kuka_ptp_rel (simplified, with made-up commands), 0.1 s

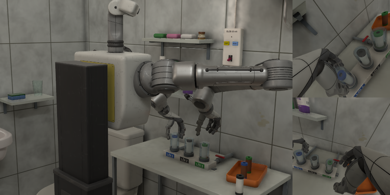R joints 71 71 -82 143 -146 66 -64, 452 -145 998, 7 37 -93, 99 -11 3, 57, tips 13 14 134, 25 87 135, 6 87 135, -11 88 131. L joints 85 50 -104 113 -142 51 -89, 555 113 891, -1 -1 -100, -96 28 1, 57, tips 12 -13 134, 25 -86 135, 7 -87 136, -11 -87 132. Torso joints 785. Base. Camera -857 -1099 1458, 69 70 -19, 71 -70 1

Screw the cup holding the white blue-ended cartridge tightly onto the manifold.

R: PTP_REL {A1 0.15, A2 -0.04, A3 0.04, A4 0.04, A5 0.18, A6 0.12, A7 0.00}
L: PTP_REL {A1 -1.12, A2 -2.34, A3 2.31, A4 -1.13, A5 2.17, A6 8.50, A7 7.82}
L: GRIP(56.4)
SET_torso({t1 -0.8})
